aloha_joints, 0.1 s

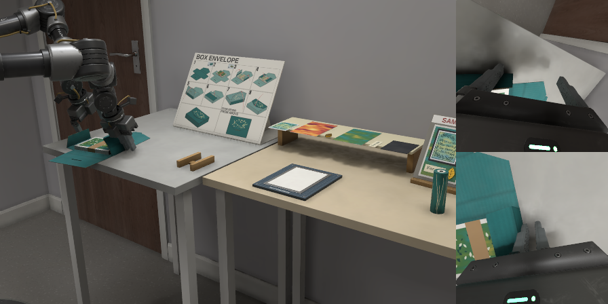R joints 90 3 -111 84 -52 -16 -49, 596 29 16, 36 23 -91, 61 -79 4, 14. L joints 104 18 -128 115 -73 -19 133, 516 252 39, 31 29 -90, 73 54 42, 110. Torso joints 684. Base. Camera 220 -1683 576, 37 87 -33, 91 -41 -3
[1.813, 0.314, -2.241, 2.007, -1.268, -0.326, 2.314, 1.00, 1.570, 0.054, -1.931, 1.465, -0.913, -0.288, -0.860, 0.13, 0.684, 0.000, 0.000, 0.000]

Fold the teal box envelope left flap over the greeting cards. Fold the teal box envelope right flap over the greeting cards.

[1.813, 0.307, -2.236, 1.993, -1.265, -0.322, 2.311, 1.00, 1.570, 0.052, -1.930, 1.463, -0.912, -0.286, -0.861, 0.13, 0.684, 0.000, 0.000, 0.000]
